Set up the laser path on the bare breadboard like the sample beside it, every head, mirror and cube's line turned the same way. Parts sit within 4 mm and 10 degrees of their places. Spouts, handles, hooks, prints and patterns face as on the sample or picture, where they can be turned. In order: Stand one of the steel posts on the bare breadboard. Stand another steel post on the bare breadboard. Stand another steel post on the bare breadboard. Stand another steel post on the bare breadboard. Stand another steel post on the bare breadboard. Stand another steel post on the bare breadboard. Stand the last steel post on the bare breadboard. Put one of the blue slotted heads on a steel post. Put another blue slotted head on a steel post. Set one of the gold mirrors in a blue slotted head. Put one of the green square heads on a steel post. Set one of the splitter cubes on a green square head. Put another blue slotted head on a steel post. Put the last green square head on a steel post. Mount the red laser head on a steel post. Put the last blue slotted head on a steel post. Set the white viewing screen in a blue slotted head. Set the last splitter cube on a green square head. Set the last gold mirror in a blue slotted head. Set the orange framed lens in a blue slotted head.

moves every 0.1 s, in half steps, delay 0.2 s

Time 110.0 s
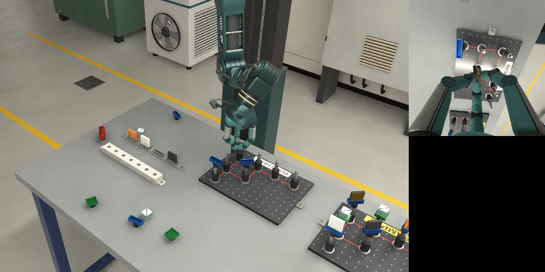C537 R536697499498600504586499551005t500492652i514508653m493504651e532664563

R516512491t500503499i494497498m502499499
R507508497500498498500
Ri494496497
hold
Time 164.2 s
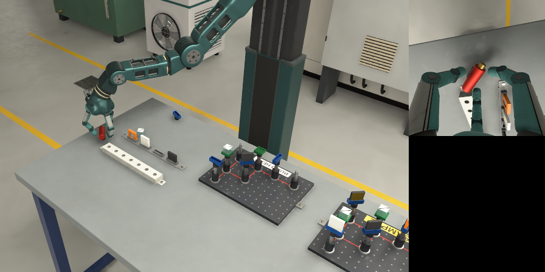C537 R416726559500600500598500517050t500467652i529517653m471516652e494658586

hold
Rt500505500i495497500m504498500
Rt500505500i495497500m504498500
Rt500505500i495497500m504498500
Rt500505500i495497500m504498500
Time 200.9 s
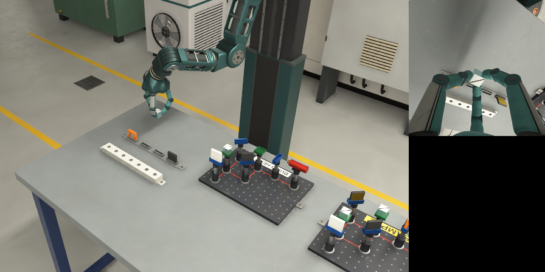C537 R468708568500600500569500427023t500482652i518511652m482510652e532663594

R523484486494532509500
R507482475490526518500
R494480466485522524500
R490478459481520525500
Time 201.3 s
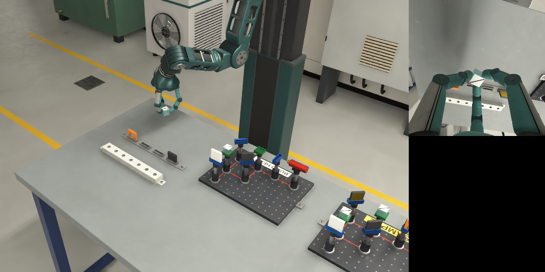C537 R473705565492600496550501413023t500482652i518511652m482510652e535663594

R489476453477518524500
R492476449475518524500
R496476446472518519500
R501478445468518516500
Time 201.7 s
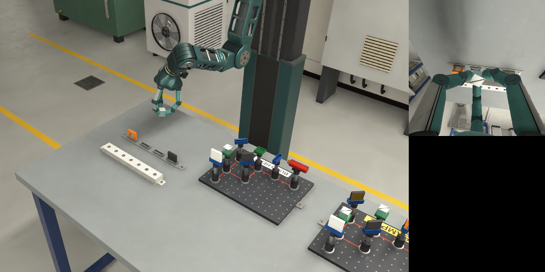C537 R470700555473595484537495407023t500482652i518511652m482510652e537664593

R505480444467520512500
R507482444466520508500
R508484447465520503500
R512484447465518501500
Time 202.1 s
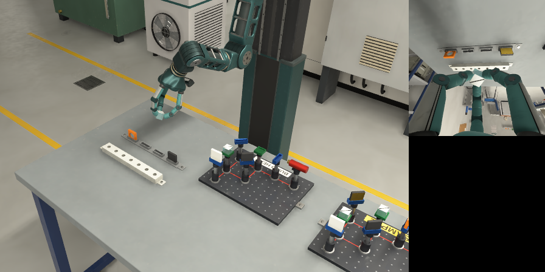C537 R471695543461586467525476406023t500482652i518511652m482510652e538664593

R516486450466518497500
R520488451466520495500
R521488455467520492500
R523490456467520490500
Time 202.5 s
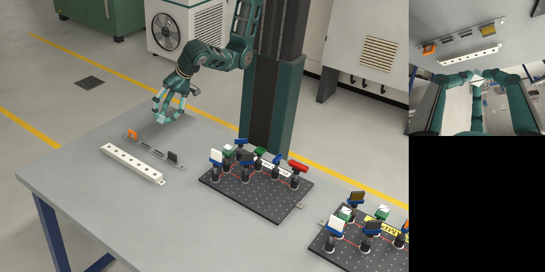C537 R474692532456576453511453413023t500482652i518511652m482510652e539664592

R525490458468520486500t500504498m508497496
R526492462469520484500m508497496
R527492465471520480500m508497496
R529492467474520479500i491496496m508497497
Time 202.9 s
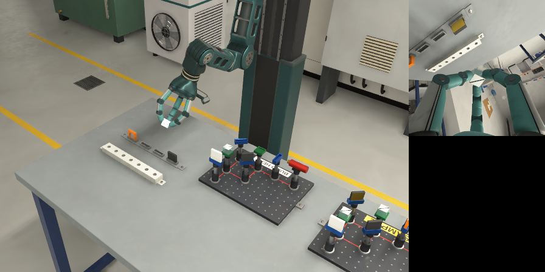C537 R479690523455569443493434426023t500482652i518511652m482510652e540664592

R531492467476522477500i491496496m508497497
R532494470476522477500i491496496m508497497
R534494472478520475500i491496496m508497497
R535494476479520473500i491496496m508497497
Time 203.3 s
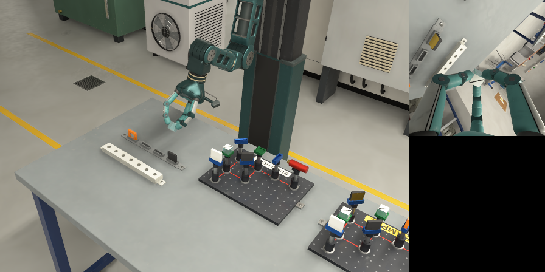C537 R485688516456565438471424441023t500482652i518510652m482510652e540664591

R537494477481520472500i491496496m508497497
R539494479483520470500i491496496m508497497
R541494479486520469500i491496496m508497497
R540496481486520467500i491496496m508497497
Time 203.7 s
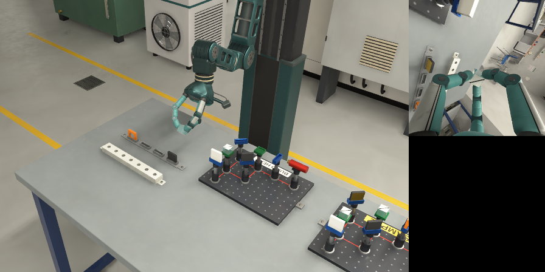C537 R493687511459565436448426458023t500482652i518510652m482510652e540664591

R542498484488520467500t500504499i491496496m508497497
R543498486490518467500i491496496m508497497
R547498489494518466500i491497496m508497497
R549500491497518465500i491497496m508497496
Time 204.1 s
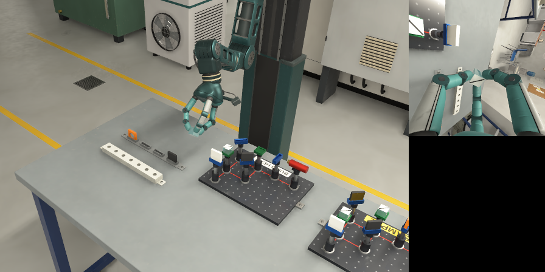C537 R503687507466569436426438473023t500482652i518510652m482510652e541664591

R550500493499518465500i491497496m508497496
R551502498501518464500i492497496m508497496
R555502501505516464500i491497496m508497497
R556502503507516465500i491497496m508497497
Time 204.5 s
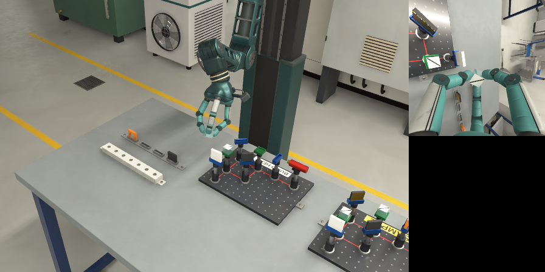C537 R514687506476576439410459485023t500482652i518510652m482510652e541664591

R558502505511516465500t500504498i491497496m508497497
R557502509515516466500i491497496m508497497
R557504513518516469500i491497496m508497497
R558508517520518471500i492497496m508497497
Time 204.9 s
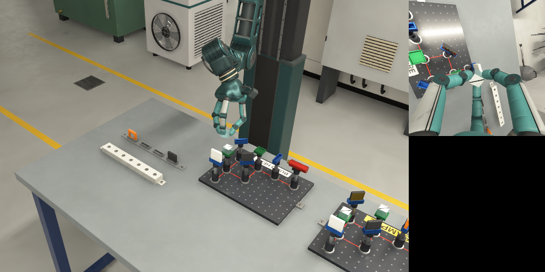C537 R526688508489585448402483494023t500482652i518510652m482510652e542664590

R555512521523518476500i492497497m508497497
R550516524527518479500i492497497m508497497
R546520527532518484500i491497497m508497497
R541524530533518488500i491497496m508497497
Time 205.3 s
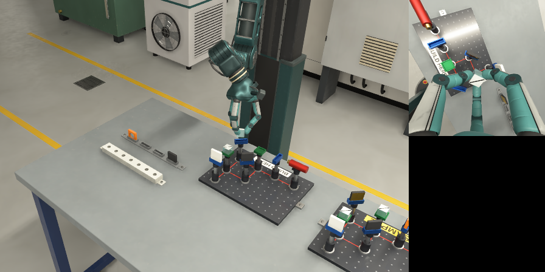C537 R538690512499593464400501506023t500482652i518510652m482510652e544664590

R535524531534520492500i491497496m508497497
R529524530533520496500i491497496m508497497
R526522523529522499500i491497497m508497497
R522518514524526501500i491497497m508497497
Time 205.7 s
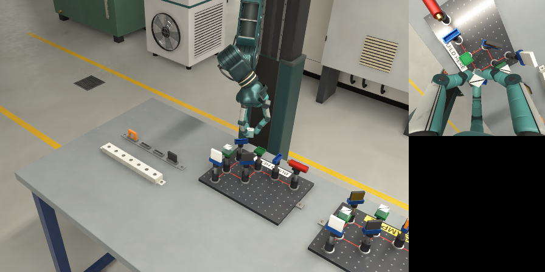C537 R546696520501599488402504521023t500482652i518510652m482510652e545664589

R519514496516532499500i491497497m508497497
R517510477506536499500i491497496m508497497
R514510468500538500500i491497496m508497497
R512508468498536500500i491497496m508497497
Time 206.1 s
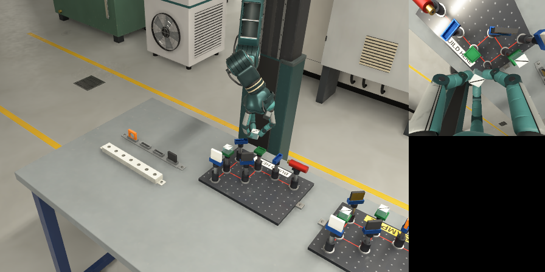C537 R550699520500600500409500542023t500482652i518510652m482510652e547664588

R509508473498530500500i491497496m508497497
R508510479500524500500i491497496m508497497
R505514487500516500500i491497496m508497497
R503516493500508502500i491497496m508497497
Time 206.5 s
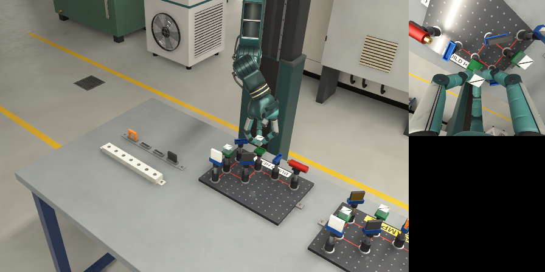C537 R552701514500600500421500562023t500482652i518510652m482511652e548663587

R500512498i491497496m508497496
Ri491497496m508497496
R500500502498500500500i491497496m508497497
Ri491497496m508497497
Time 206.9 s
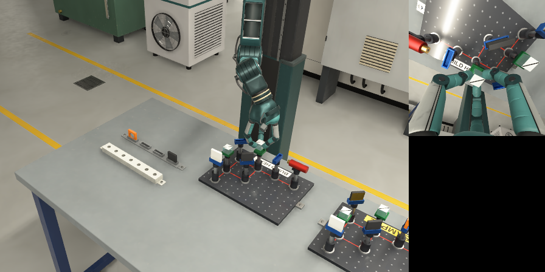C537 R552704513499600500424499565023t500482652i518510652m482510651e548663587

Ri491497496m508497497
Ri491497496m508497497
Ri491497496m508497497
Ri491497496m508497497
R500500498i491497496m508497497
R501502496i491497496m508497497
R503506494500500498500i491497496m508497497
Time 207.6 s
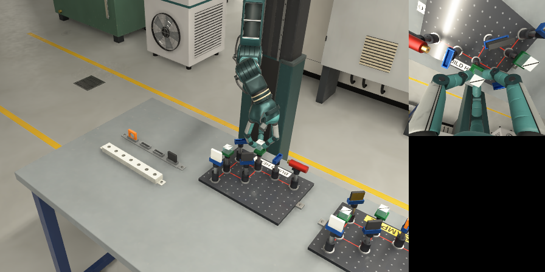C537 R552704513500600500424500565023t500482652i518510652m482511652e548664588

R503508496i491497496m508497497
R502510498i491497496m508497497
R500512500i491497496m508497497
R500512502i491497496m508497497
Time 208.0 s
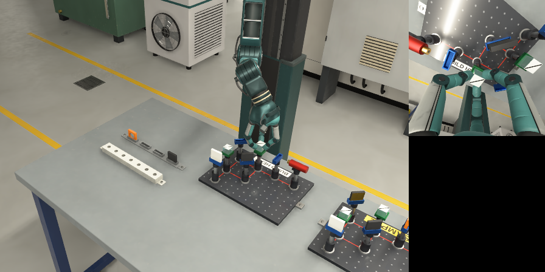C537 R553705512500600500424501565023t500482652i518510652m482511652e548664587

Ri491498497m508497497
R500502500i491498497m508497497
Ri491498497m508497497
Ri491497496m508497497
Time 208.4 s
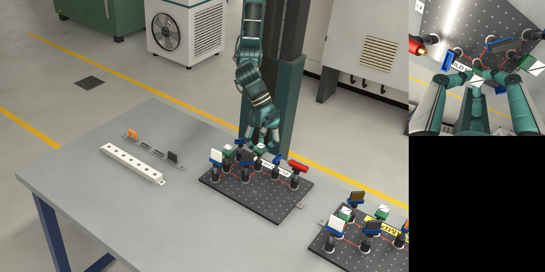C537 R553707512500600500424501565023t500482652i518510652m482510652e548664588

Rt500503499i492498497m507497498
Rt500501500i497499499m503499499
R500500500t500499500i501500500m499500500
R500498500t500499500
R500498500t500498500i501501500m498501500
R500488500t500497500i502501500m498501500
R498474500t500495500i504502500m496502500
R492460500498498500500t500494500m496502500
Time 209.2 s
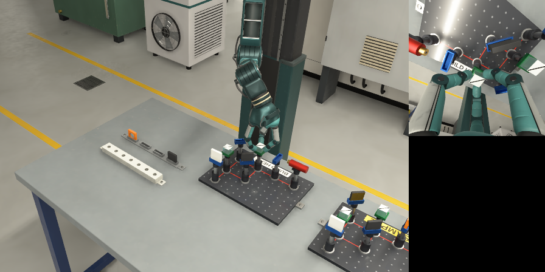C537 R553706512500600500424501565028t500479652i520511652m480512652e548664587

R483454503500496500500m498501500
R460462508500492500500t500497500
R435478512500486500500
R411492515500482500500
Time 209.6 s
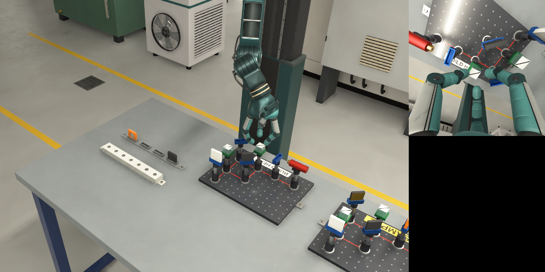C537 R549697513500600499422501562037t500474652i523513652m477514652e547663585

R399496517502480500500
R392494511498480502500
R391494503493484503500
R393498497491488504500
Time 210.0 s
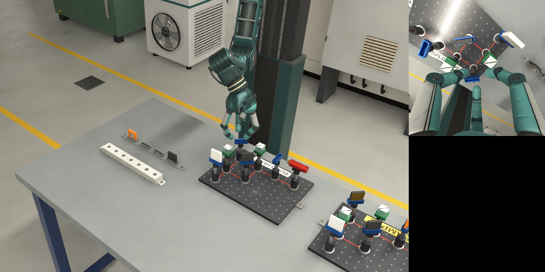C537 R529696516501600498414502551037t500473652i523513652m477514652e539661582

R395506496493488505500
R400522501495488505500
R405540508499486506500
R411550515501484506500
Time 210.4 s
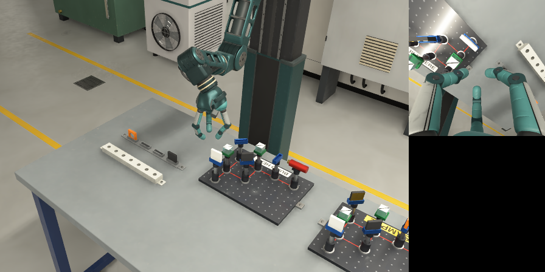C537 R506697515499600493410502543037t500473652i523513652m477513652e529658578

R419552521503484507500
R430548523505484505500
R438544525506482501500
R454534526506482499500
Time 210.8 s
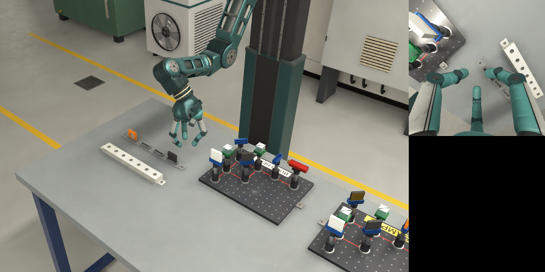C537 R489708519496600494405498532037t500473652i523513652m477513652e520654575

R470526529507484495500
R483516523507488495500
R491508513505492497500
R497506506
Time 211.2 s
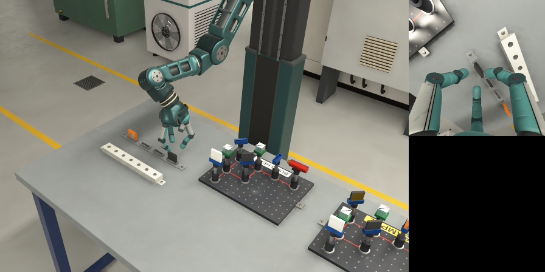C537 R482714524500600499402500521037t500473652i523513652m477513652e513649573

R500506502502498500500
R500504500
hold
hold
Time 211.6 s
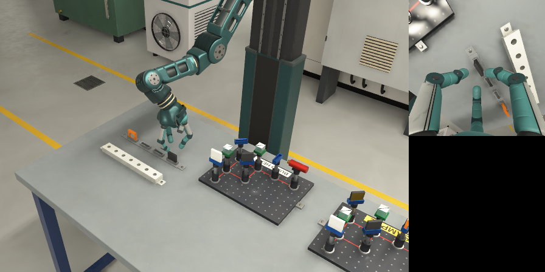C537 R481715525500600500402500518037t500473652i523513652m477513652e512648572

R498512500t500501500i499500500
R498524500t500504500i496498500m503498500
R498534500
R500538500t500504500m503498500
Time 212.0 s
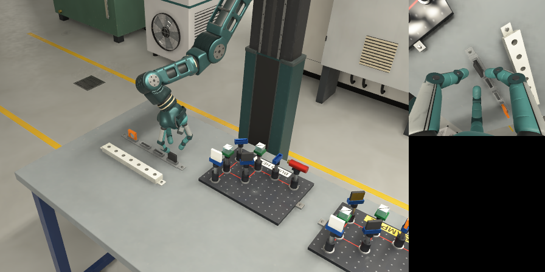C537 R481717525500600500402500518035t500474652i522513652m477513652e512648572

R500534500t500504499i495497498m505497498
R500524500t500501500i499500500m501499500
R500512500t500503499i496498499m504498499
Rt500507498i492495497m508495497
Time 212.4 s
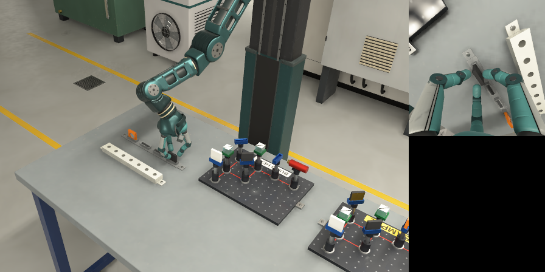C537 R481724525500600500402500518025t500479652i518510651m482511651e510646570

Rt500499501i501501501m499501501
hold
Rt500497501i504502502m496502502
Rt500504500i497499501m502499501
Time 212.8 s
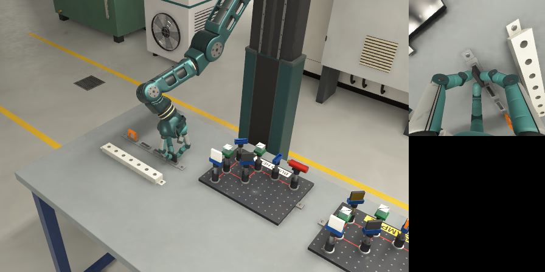C537 R481725525500600500402500518023t500480652i517510652m483510651e510646570

hold
Rt500504500i496498500m504498500
Rt500504500i495497500m504497500
Rt500504500m504498500
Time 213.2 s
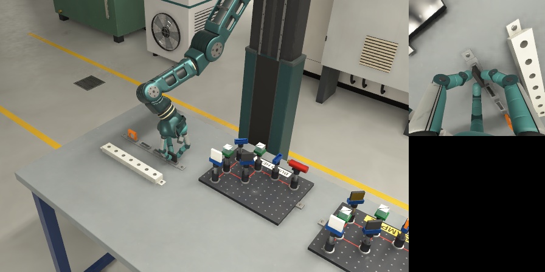C537 R481725525500600500402500518018t500483652i514508653m484509652e510646570

Rt500504500i495497500m504498500
Rt500499500i500500499m505497500
Ri500500499m505497500
Rm506497499
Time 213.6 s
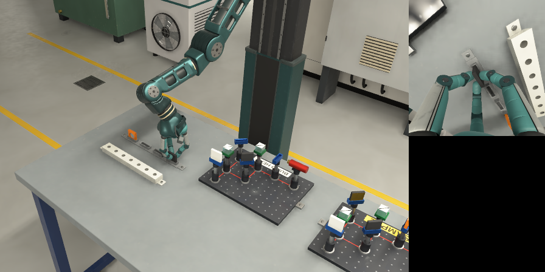C537 R481725525500600500402500518012t500486653i513507654m487507653e510646570

Rt500502499i496498498m503498498
Rt500506498i491495496m507496495
hold
hold
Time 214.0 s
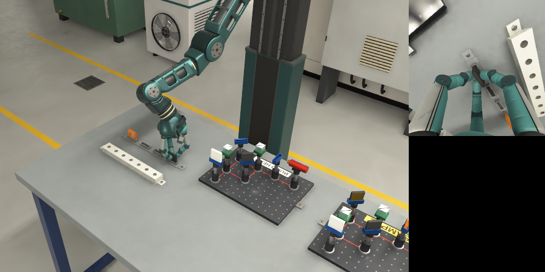C537 R481725525500600500402500518010t500486652i513507653m491505653e510646570

hold
R500490500
R500476500
R502466500498498500500
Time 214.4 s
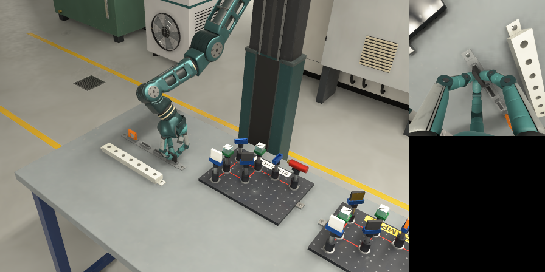C537 R481724525500600500402500518008t500488651i513507653m491505652e510646570

R502462498498496502500
R497468493495494507500
R492484486491490513500
R493496482489484516500
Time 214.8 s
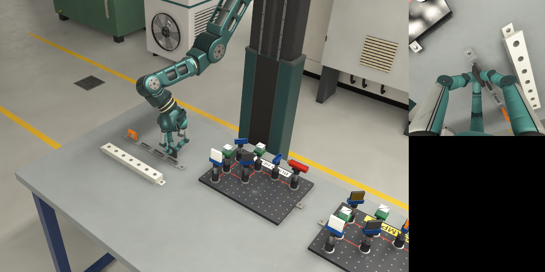C537 R481717524498600498401498516008t500488651i513507653m491505652e513649572

R497498483486478518500
R499498485486474520500
R498496487488470522500
R498496487490468522500
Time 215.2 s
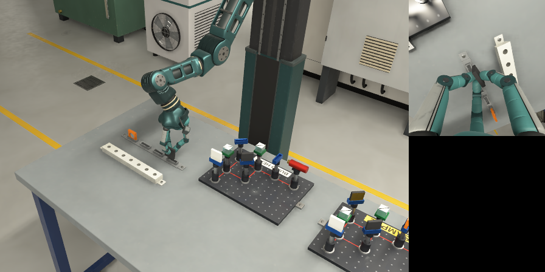C537 R479716521486598487401487502008t500488651i513507653m491505652e517652574

R498494489492468521500
R498494491492468519500
R499494494494468519500
R499494494496468520500
